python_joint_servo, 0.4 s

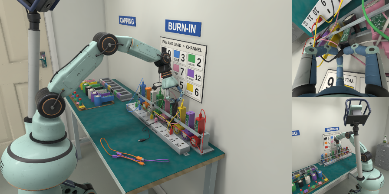R joints 0 33 72 -27 60 -15, 606 -92 169, 12 -39 -91, 89 45 -8, 15, tips 0 -15 132, 16 8 130, -13 6 133. Torso joints 208. Base. Camera -134 -1077 683, 45 81 -37, 87 -49 -1
arm.servo_j([-0.008, 0.583, 1.262, -0.466, 1.042, -0.258])
arm.gripper.move(0.015)
arm.move_thumb(0.000, -0.015, 0.132)
arm.move_index(0.016, 0.008, 0.130)
arm.move_middle(-0.013, 0.006, 0.133)
torso.move(0.208)
base.move(0.000, 0.000, 0.000)

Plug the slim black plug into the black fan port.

arm.servo_j([0.017, 0.679, 1.045, -0.311, 1.264, -0.440])
arm.gripper.move(0.000)
arm.move_thumb(0.000, -0.010, 0.130)
arm.move_index(0.012, 0.007, 0.129)
arm.move_middle(-0.007, 0.003, 0.129)
